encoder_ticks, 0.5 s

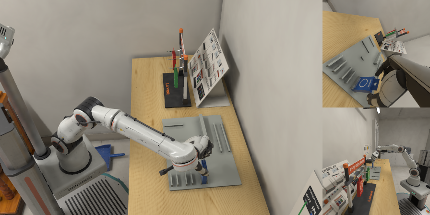R joints 68 32 65 -101 -106 74, 459 -531 121, 42 -26 -87, 53 85 0, 45, tips 21 21 177, 21 112 178, 9 62 106, -14 57 94, -31 55 84. Torso joints 348. Base. Camera -112 -1056 1168, 42 60 -68, 80 -60 -3
2822,2409,2787,904,845,2888,45,21,21,177,21,112,178,9,62,106,-14,57,94,-31,55,84,348,0,0,2048

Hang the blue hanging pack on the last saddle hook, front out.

2822,2410,2811,893,868,2858,44,21,22,177,21,111,178,9,62,106,-14,57,94,-30,55,84,348,0,0,2048
